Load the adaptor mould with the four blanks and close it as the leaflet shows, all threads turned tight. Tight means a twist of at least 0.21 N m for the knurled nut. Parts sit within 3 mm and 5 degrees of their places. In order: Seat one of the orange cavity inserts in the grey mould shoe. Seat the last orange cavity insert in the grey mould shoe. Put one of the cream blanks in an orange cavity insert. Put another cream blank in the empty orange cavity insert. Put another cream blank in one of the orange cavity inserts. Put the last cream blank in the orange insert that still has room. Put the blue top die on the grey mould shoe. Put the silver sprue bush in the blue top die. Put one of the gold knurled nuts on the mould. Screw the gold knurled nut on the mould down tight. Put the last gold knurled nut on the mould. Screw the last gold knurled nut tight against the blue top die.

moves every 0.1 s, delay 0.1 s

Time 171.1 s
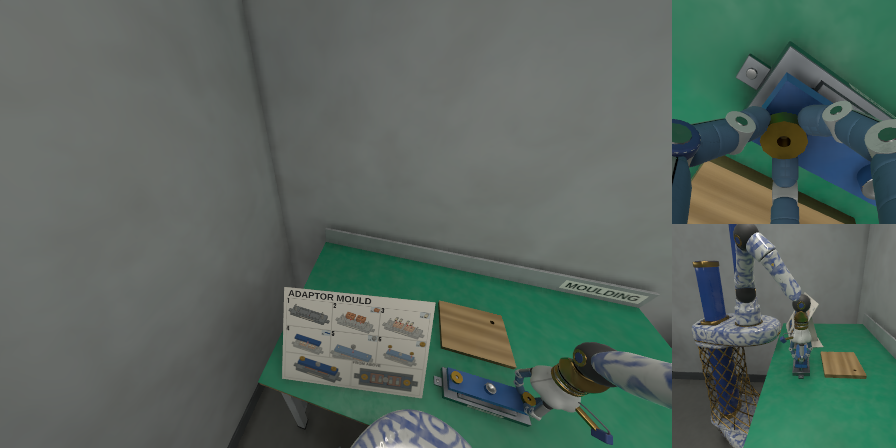C539 R629683290500600500405500532023t500482646i517509646m482511646e606558244

R500499501500561500500
R501499501500560500500
R501500501500561500500
R501500500500561500500
R501499500500561500500
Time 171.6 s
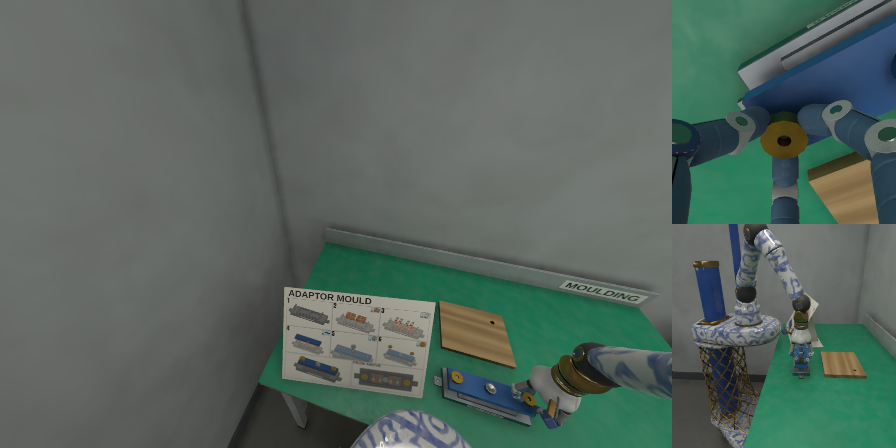C539 R629684290500600500486500599023t500482646i517509646m483511646e600554253

R501499500500560501500
R501500500500561501500
R501500499500561500500
R501500499499561500500i482493491m515487491
R501500499500561500500
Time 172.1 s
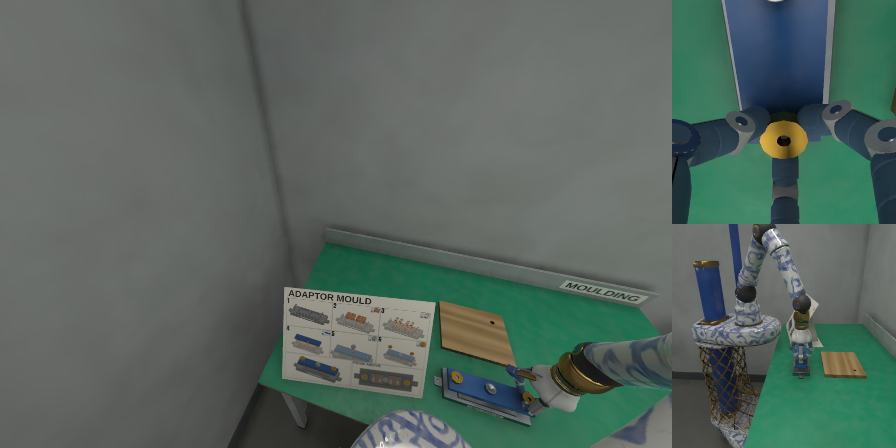C539 R629684290500600501582499557023t500482646i517509646m483511646e594553262

R501500499500561500500e492500512
R500500498500561501500
R500500498500561501500
R500500498499561501500
R499500498499561500500
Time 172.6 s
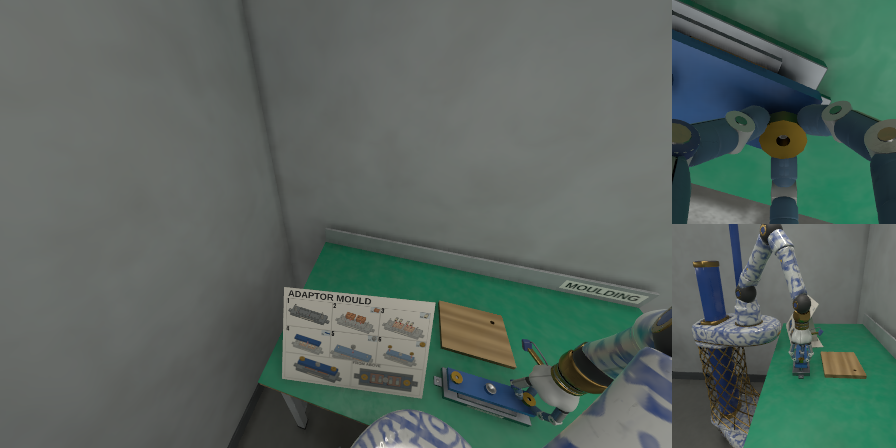C539 R629684291500600501587500451023t500481646i517509646m482510646e589553269

R499500498499561500500
R499500498500560500500
R498500498500561501500
R498500499500561501500
R498500499499561501500
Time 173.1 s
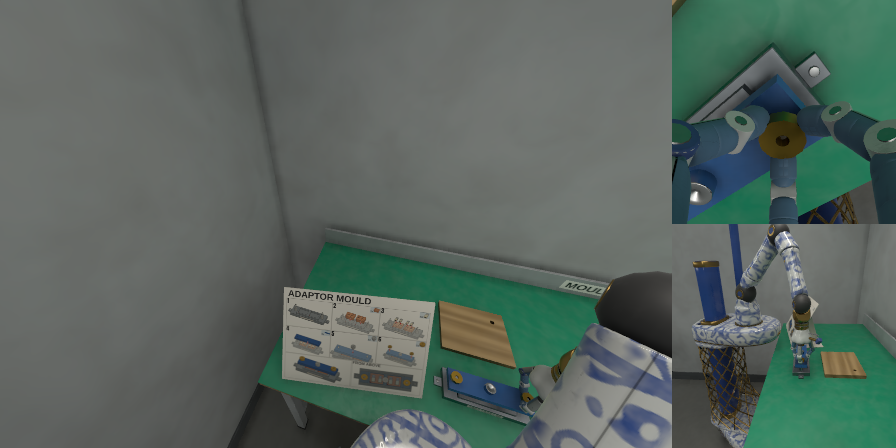C539 R629684290500600501495501400023t500481646i516509646m482510646e583554278

R498500499499561501500
R498500500499561501500t500507497i491497496m508494496
R498500500499560500500t500499500i499500500m501500500e488508516
R498500500500548500500i501500500m499500500
R499500500500525500500t500499500i501501500m498500500
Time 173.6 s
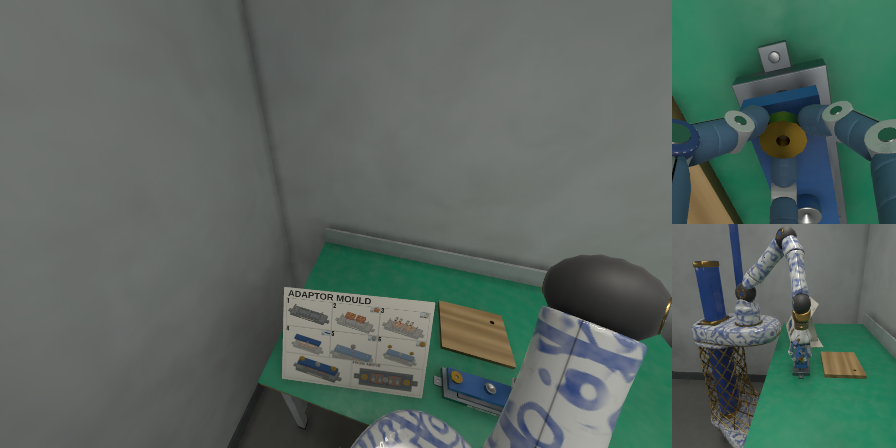C539 R629683290500600500409500459024t500481646i517509646m482511646e577558287

Rt500499500m498500500
Rt500498500i501502500m497501500
Rt500497499i502502499
Rt500498500m499500500
Rt500498500
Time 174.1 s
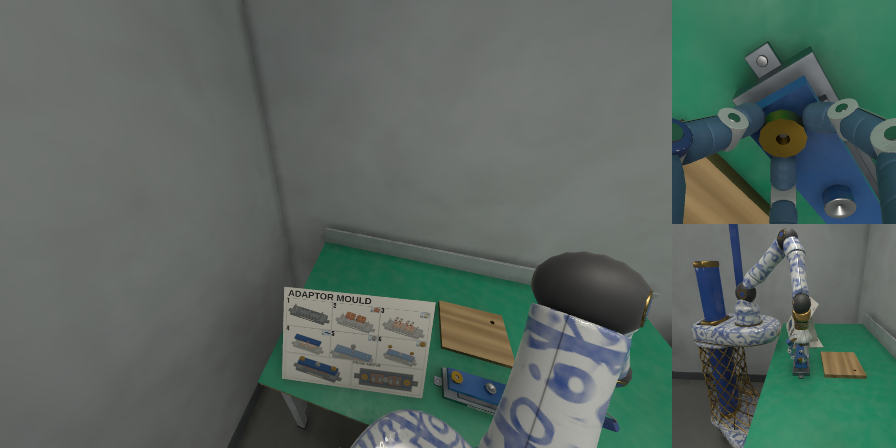C539 R629683290501600500402501480031t500477646i520511646m478512647e576559289

R500500500500486500500i501501501m500501500
R500500500500463500500t500499500i501501501
R500500499500446500500t500499500
R500500499500440500500
R500500500500439500500
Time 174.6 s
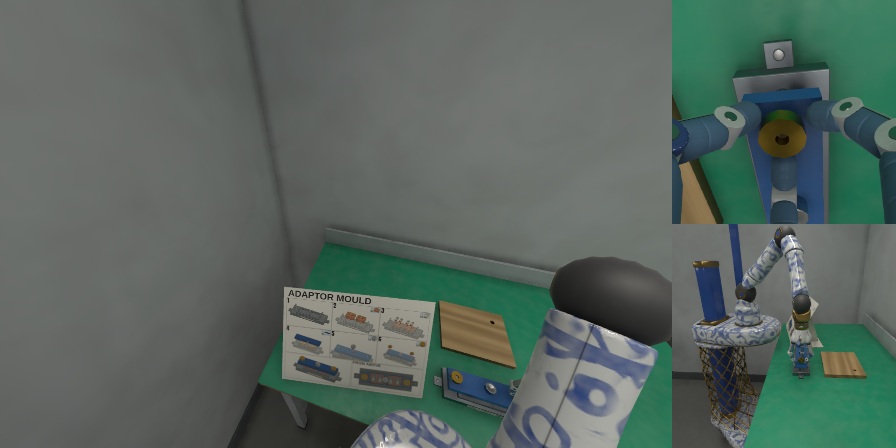C539 R629684290500600500428500431034t500475646i522512646m478513647e578557285

R500499500500439500500
R500499500501439500500
R500500500501439500500
R500500500500439500500
R500499500500440500500
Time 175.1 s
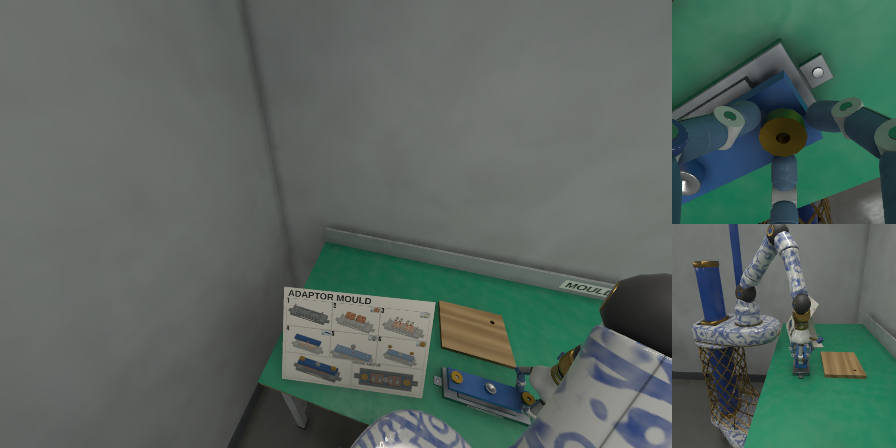C539 R629684290500600500530500405034t500475646i522512646m478513647e584554276

R500499500500439500500
R501500500501440500500
R501500500501440500500
R500500500500439500500e513499481
R500500500500440500500
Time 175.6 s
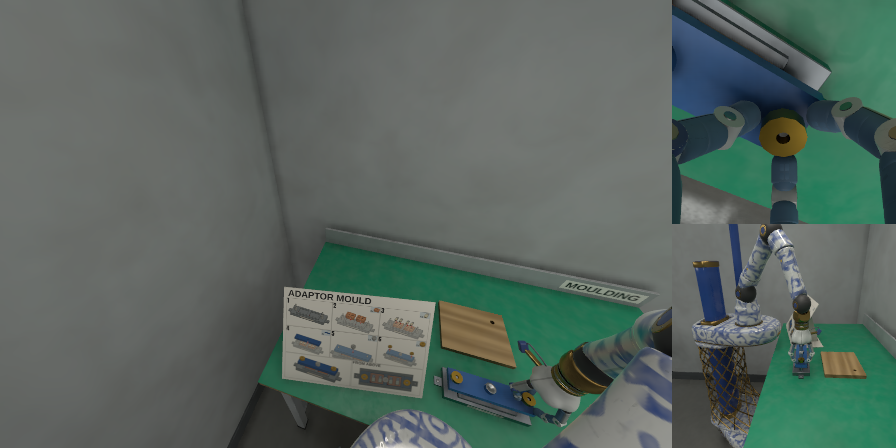C539 R629684290500600500599500485034t500475646i522512646m478513647e590553268

R500499500500440500500
R500499499500440500500
R500500500500439500500
R500500500500440500500
R500500500500439500500
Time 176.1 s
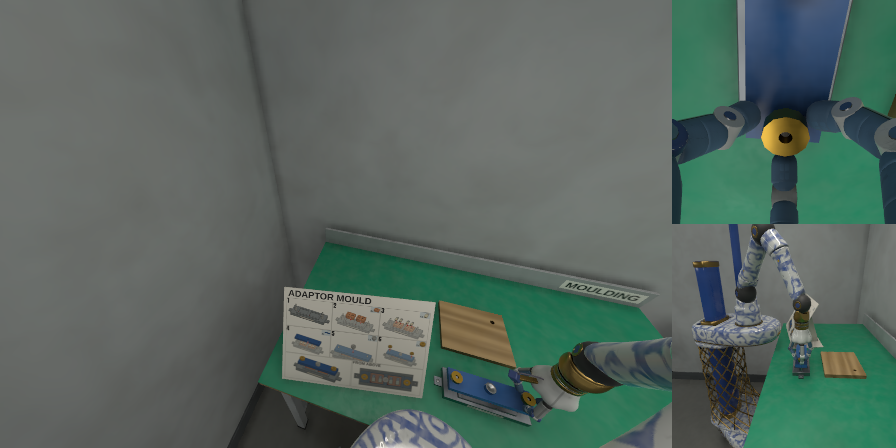C539 R629684290500600500558500581034t500475646i522512646m478513647e595553260

R500500500500439500500
R500500500500439500500
R500500500500439500500
R500500500500440500500
R500500500500440500500
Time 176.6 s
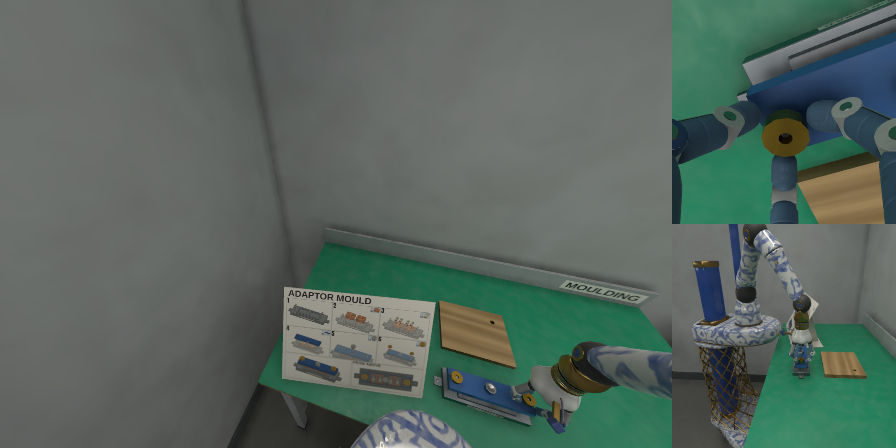C539 R629683290500600500453500588034t500475646i522512646m478513647e601555252

R500500500500440500500
R500500500500439500500
R500500500500439500500e514511478
R500500499500439500500
R500499499500439500500
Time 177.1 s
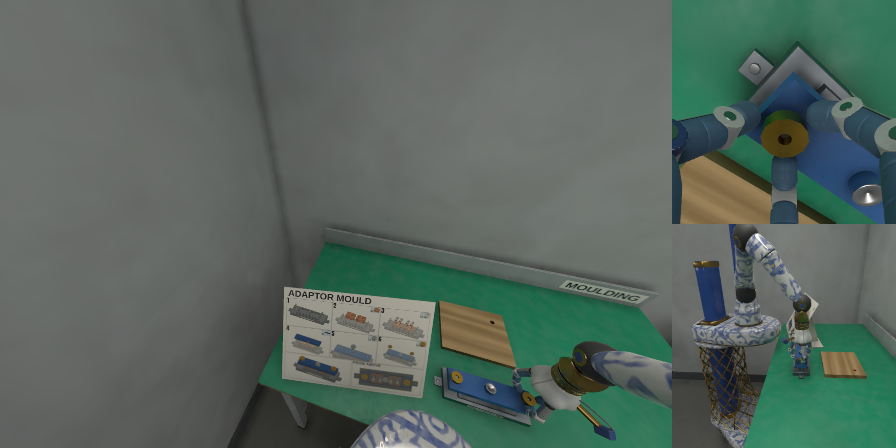C539 R629683290500600500400500497034t500475646i522512646m478513647e607559242

R500499500500440500500t500505500i496498500m504497500
R500500500500439500500
R500500500501453500500t500505500i496498500m504497500
R500500500501477500500t500505500i496498500m501500500
R500500500500494500500t500501500i496498500
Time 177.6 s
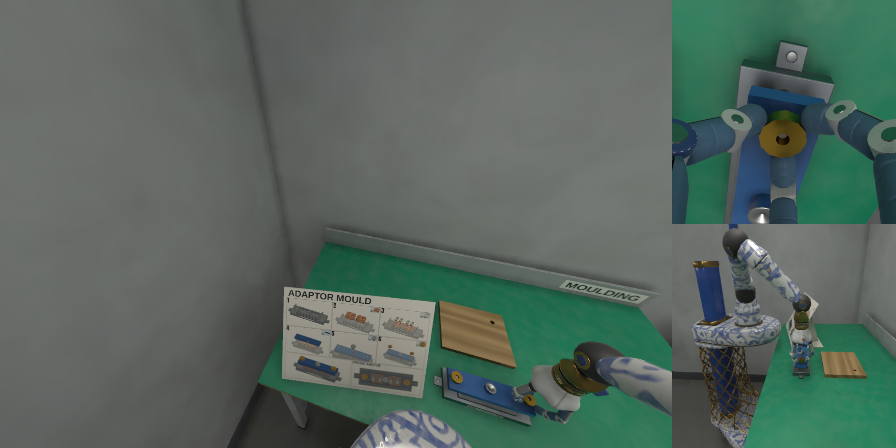C539 R629683290500600501446500416027t500479647i518511647m480511647e613565233

Rt500503498i496497498m506497497
Rt500508496i490494495m513493494
R500500500500513500500t500510495i488492493m515492493
R500500500500537500500i489493494m513492494
R500500500500554500500
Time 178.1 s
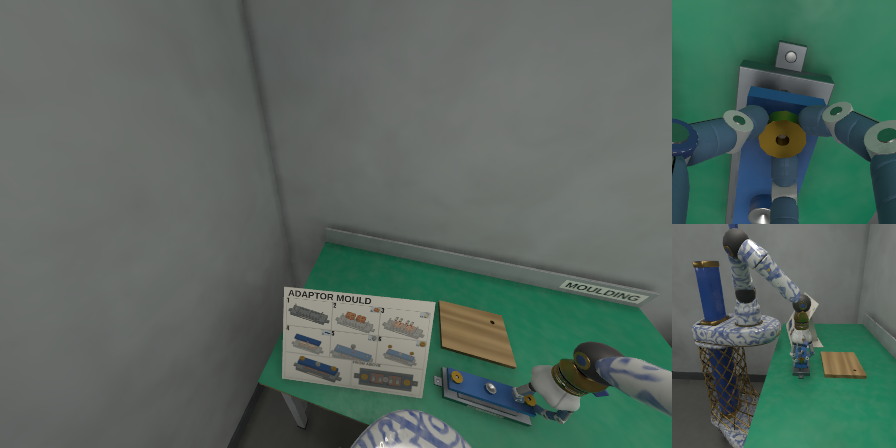C539 R629683290500600500436500423024t500481646i516510646m482511646e613565233

R500500500500561500500t500511496i487492493m514490493
R500500500500561500500t500512495i485491492m515489492
R500500500500561500500t500513494i484491491m517488491e490491516
R500500500500561501500
R501500500500561501500m516488491
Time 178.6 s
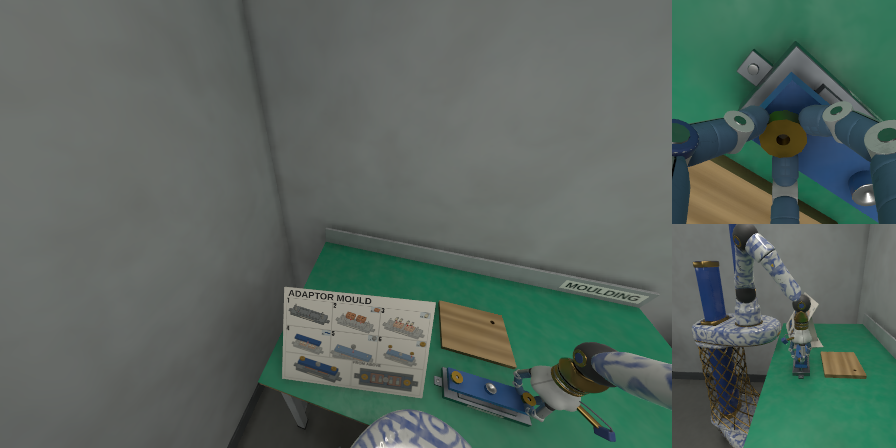C539 R629684290500600500402500521023t500481646i516510646m483511646e607559242

R501500500500562500500
R501500500499562500500
R501500500499561500500
R501500500500561500500i483490490m515486490
R500500500500561500500
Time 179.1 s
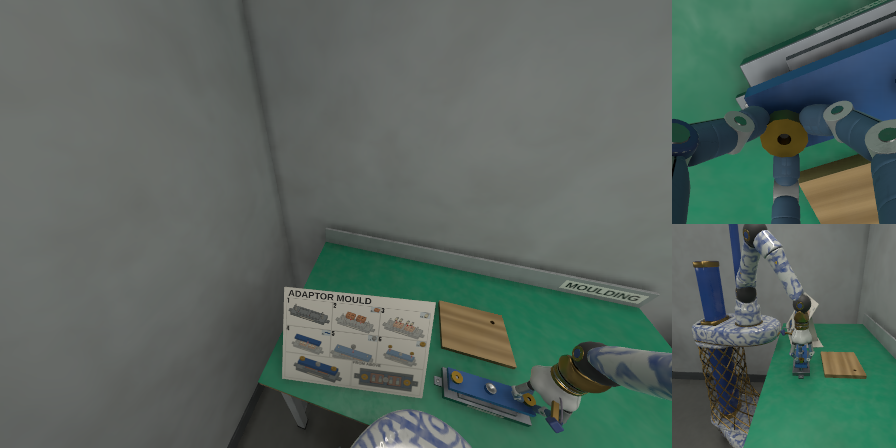C539 R629684290500600500476500597023t500481646i517510646m484511646e601555251

R501500499500561501500
R501500499500560501500m514486491
R500500499500561500500
R500500499499561500500
R500500499499561500500
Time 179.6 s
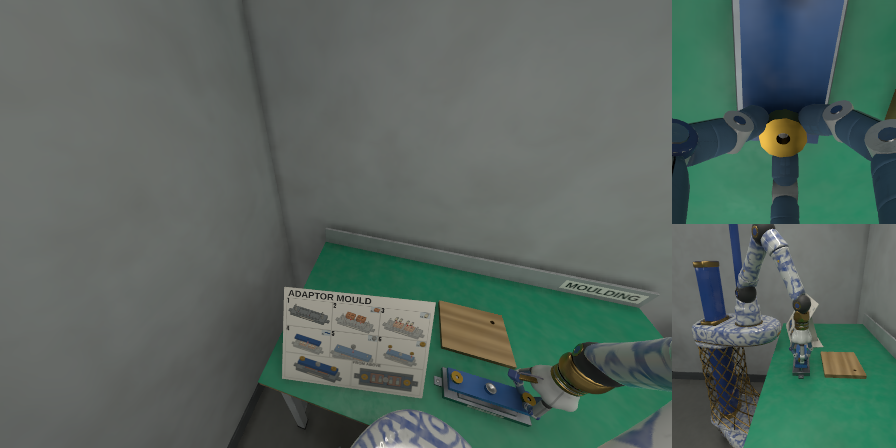C539 R629684290500600501576499565023t500481646i517509646m484510646e595553260

R500500499500560500500
R500500499500560500500
R500500499500561501500e492500513
R499500499500561501500i483492491m513487492
R499500499500560500500
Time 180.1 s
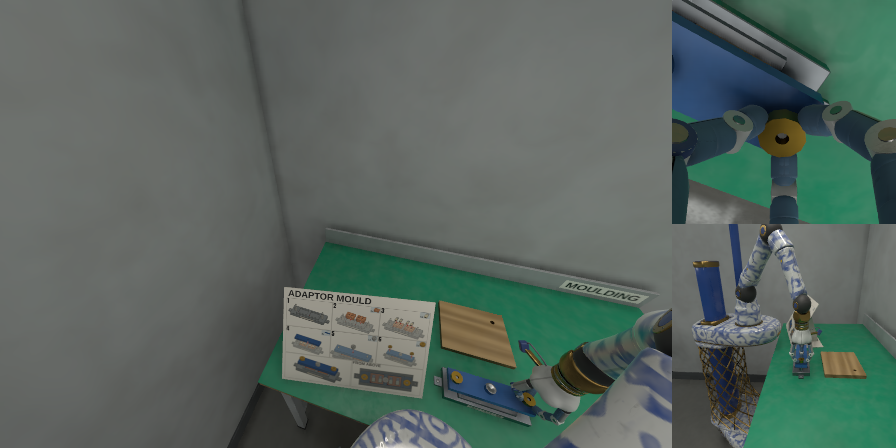C539 R629684290500600501592500461023t500480646i517509646m483510646e590553268

R499500499499561500500
R499500499499562500500
R499500499500561500500
R499500500500561500500
R499500500500561501500
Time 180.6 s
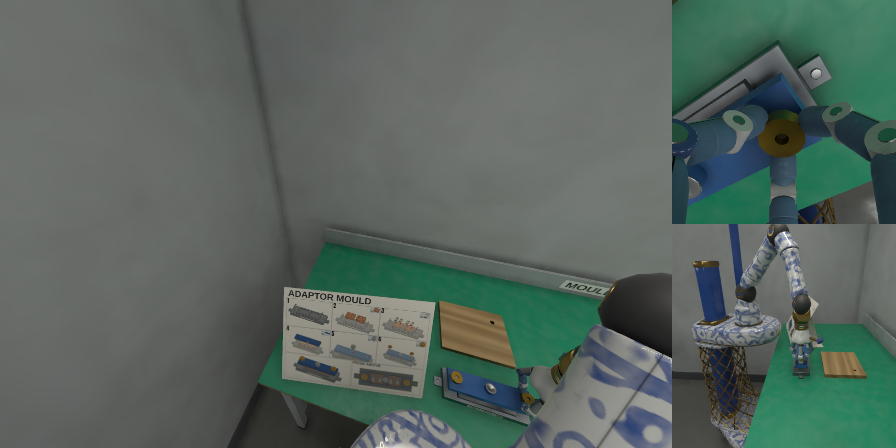C539 R629684290500600501506501400023t500480646i516509646m483509646e584554277

R499500500499560501500e490505515
R499500500499560500500
R499500500499561500500t500507497i492495496m507493496
R499501500500561500500t500499500i500499500m501500500
R500501501500547500500i501501500m499501500
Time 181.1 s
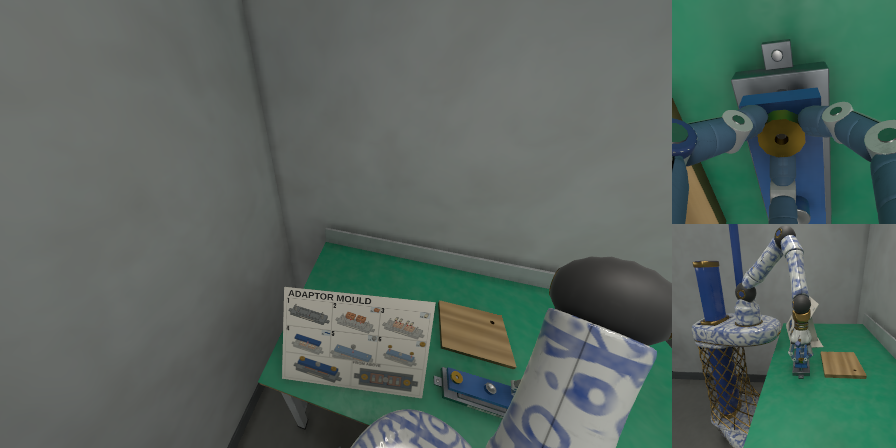C539 R629684290500600500413500450024t500480646i516509646m482510646e579557285

R500500500500524500500t500499500i501501500m499500500
R501500500t500498500i501502500m498500500
Rt500497500i502502500m497500500
hold
Rt500499500
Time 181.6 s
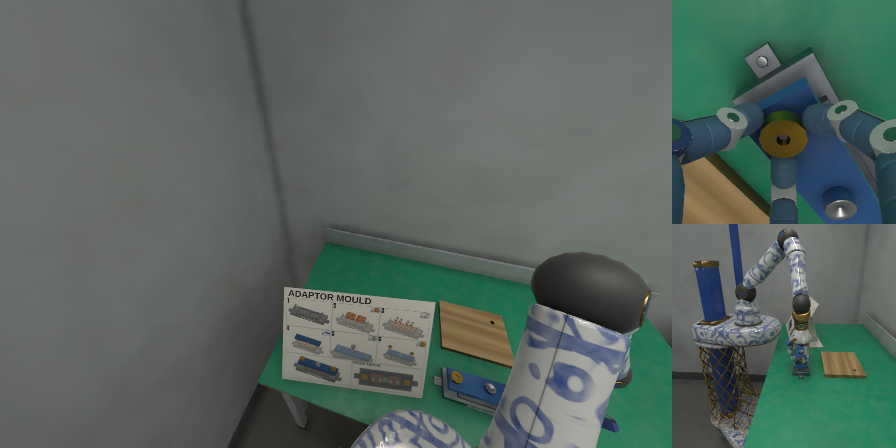C539 R629684290500600501402500480031t500476646i519511646m479511647e576559289

R500500500499484500500m499501500
R499500500499461500500t500499500i501501500
R500500500500445500500i502501500
R500499499501440500500
R500499500501439500500
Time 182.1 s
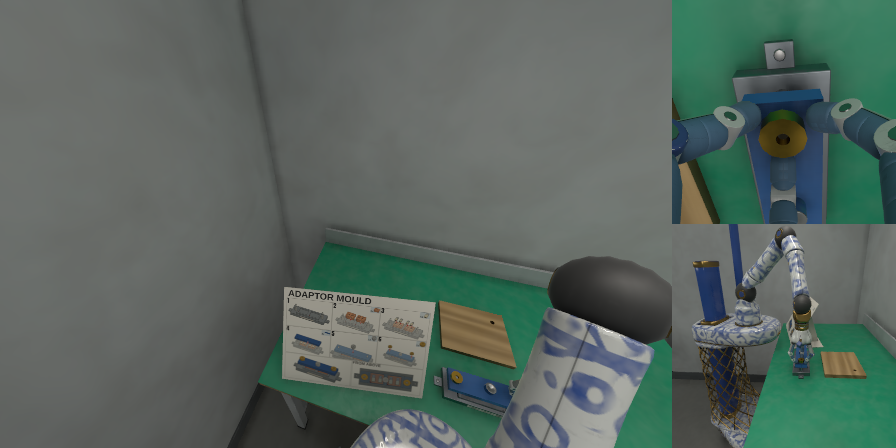C539 R629684290500600500429500429034t500475646i521513646m478512647e578557286

R500499500500439500500
R500500500500439500500
R500500500501439500500
R500500500501440500500
R500499500500439500500e513496481
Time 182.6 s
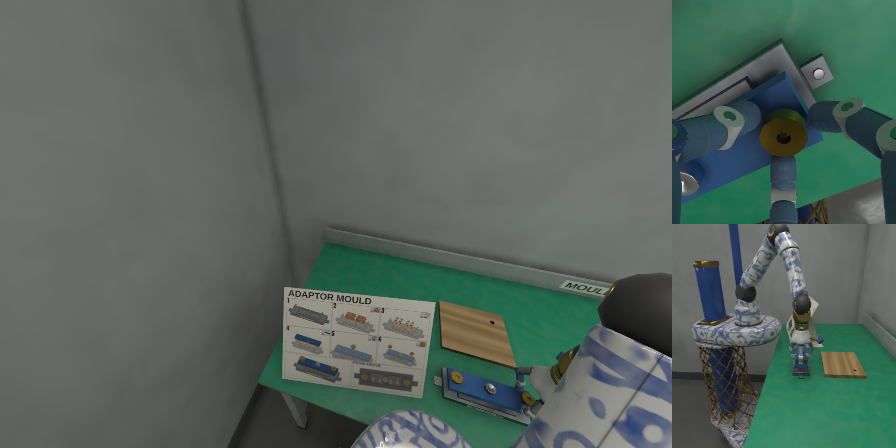C539 R629684290500600500532500405035t500475646i522513646m478512647e584554277

R500499500500439500500
R501500500501440500500
R500500500501440500500
R500500499500439500500
R500499500500439500500
